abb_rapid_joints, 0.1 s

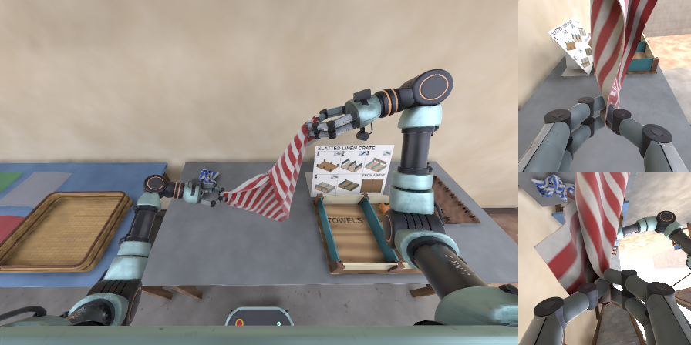R joints 45 23 100 98 -104 -122, 513 -135 602, 1 92 -39, -100 5 8, 0, tips 0 -4 142, 12 7 144, -12 7 145. L joints 13 18 87 81 -87 3, 521 144 278, 15 -89 -44, -98 -9 -16, 0, tips 0 6 145, 12 -3 147, -12 -1 147. Torso joints 872. Base. Head 0 48. Camera 131 0 852, 67 0 -74, 0 -100 0
T_ROB_R: MoveAbsJ [45.0,22.6,99.9,98.2,-104.1,-122.1], vmax, fine, tool0;
T_ROB_R: g_MoveTo 0.0;
T_ROB_R: Set_thumb [0.0,-3.6,141.7];
T_ROB_R: Set_index [11.5,7.2,144.5];
T_ROB_R: Set_middle [-11.5,7.3,144.6];
T_ROB_L: MoveAbsJ [13.2,18.1,87.2,80.6,-86.9,3.1], vmax, fine, tool0;
T_ROB_L: g_MoveTo 0.0;
T_ROB_L: Set_thumb [0.0,5.7,145.4];
T_ROB_L: Set_index [11.5,-2.5,146.8];
T_ROB_L: Set_middle [-11.5,-1.5,146.6];
Set_torso [872.0];
Set_base [0.0,0.0,0.0];
Set_head [0.0,48.0];

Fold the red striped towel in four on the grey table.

T_ROB_R: MoveAbsJ [42.2,26.9,98.5,99.9,-101.9,-123.2], vmax, fine, tool0;
T_ROB_R: Set_thumb [0.0,15.7,128.9];
T_ROB_R: Set_index [11.5,-10.5,135.3];
T_ROB_R: Set_middle [-11.5,-10.7,136.0];
T_ROB_L: MoveAbsJ [15.7,22.0,90.1,81.1,-86.9,5.6], vmax, fine, tool0;
T_ROB_L: g_MoveTo 0.5;
T_ROB_L: Set_thumb [0.0,-23.8,125.5];
T_ROB_L: Set_index [11.5,21.2,132.3];
T_ROB_L: Set_middle [-11.5,22.4,132.0];
Set_base [0.1,0.0,0.0];
